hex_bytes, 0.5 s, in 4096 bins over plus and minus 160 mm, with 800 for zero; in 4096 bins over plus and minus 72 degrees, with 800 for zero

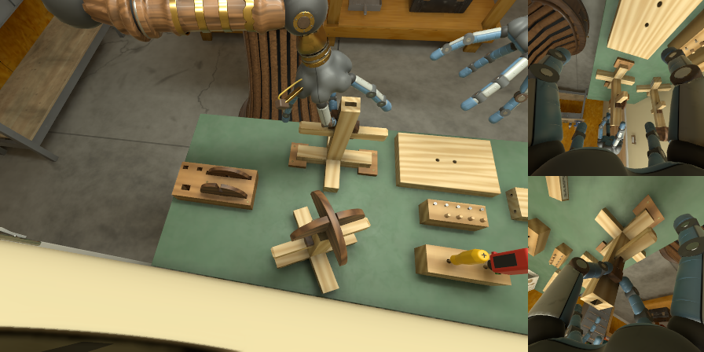R 130 553 418, 31 95 -6, 17 1 99, 24, tips 0 -21 178, 126 0 171, 0 23 179, -126 0 172. L 463 533 465, -57 82 -10, 70 41 -59, 195, tips 0 110 179, 110 0 178, 0 -110 178, -109 0 179. Base. Camera 802, -8 91 41, 100 8 0

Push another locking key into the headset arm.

8737FD971800800800F35800800800800800800800800800800800800800800800800800800000800800800800800800800800800800800800800800800
